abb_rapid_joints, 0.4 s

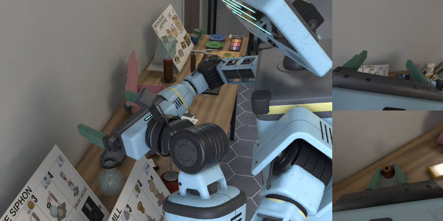R joints 80 35 -99 83 14 -67 -79, 637 -285 900, 75 -34 -56, -41 -91 1, 35. L joints 44 58 30 131 -95 75 23, 380 362 1400, 89 -46 -7, -44 -88 16, 110. Torso joints 505. Base. Camera 115 994 1792, 21 -84 -50, -97 -23 -2
T_ROB_R: MoveAbsJ [80.1,34.9,-99.0,82.8,13.9,-67.3,-78.8], vmax, fine, tool0;
T_ROB_R: g_MoveTo 34.9;
T_ROB_L: MoveAbsJ [44.1,58.4,30.4,131.1,-95.0,75.1,23.4], vmax, fine, tool0;
T_ROB_L: g_MoveTo 110.0;
Set_torso [504.9];
Set_base [0.0,0.0,0.0];

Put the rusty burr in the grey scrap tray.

T_ROB_R: MoveAbsJ [77.7,33.6,-99.4,80.0,11.7,-65.9,-76.9], vmax, fine, tool0;
T_ROB_R: g_MoveTo 25.0;
